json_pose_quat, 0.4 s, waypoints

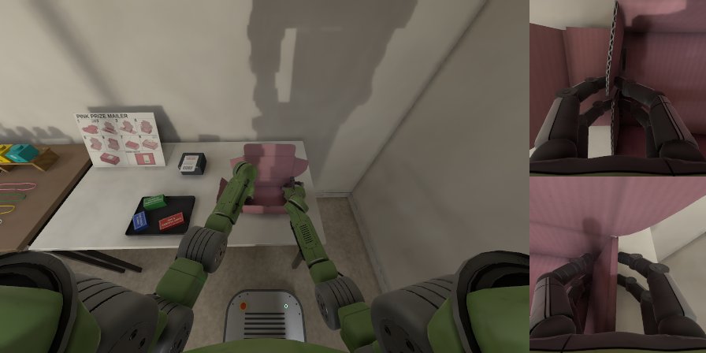R 624 -156 44, 80 -14 -59, 2 -96 27, 32, tips 18 -43 146, 18 6 145, -18 1 145, -18 -49 148. L 574 105 28, 18 13 -98, -1 -99 -13, 0, tips 18 0 144, 18 -14 143, -18 -8 141, -18 7 141. Base. Head 0 52. Camera 106 -1 795, 61 0 -79, 0 -100 0
{"right": {"position": [0.624, -0.156, 0.044], "rotation": [0.116, 0.888, 0.070, 0.440], "gripper": 0.032, "thumb": [0.018, -0.043, 0.146], "index": [0.018, 0.006, 0.145], "middle": [-0.018, 0.001, 0.145], "ring": [-0.018, -0.049, 0.148]}, "left": {"position": [0.574, 0.105, 0.028], "rotation": [0.064, -0.994, 0.012, -0.089], "gripper": 0.000, "thumb": [0.018, 0.000, 0.144], "index": [0.018, -0.014, 0.143], "middle": [-0.018, -0.008, 0.141], "ring": [-0.018, 0.007, 0.141]}, "base": [0.000, 0.000, 0.000], "head": [0.000, 0.908]}

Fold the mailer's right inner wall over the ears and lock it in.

{"right": {"position": [0.622, -0.157, 0.028], "rotation": [0.124, 0.883, 0.070, 0.447], "thumb": [0.017, -0.042, 0.146], "ring": [-0.018, -0.047, 0.147]}, "left": {"position": [0.573, 0.105, 0.024], "rotation": [0.064, -0.994, 0.012, -0.087], "thumb": [0.018, -0.005, 0.141], "index": [0.018, -0.004, 0.139], "middle": [-0.018, 0.003, 0.136], "ring": [-0.018, -0.002, 0.137]}, "head": [0.005, 0.908]}
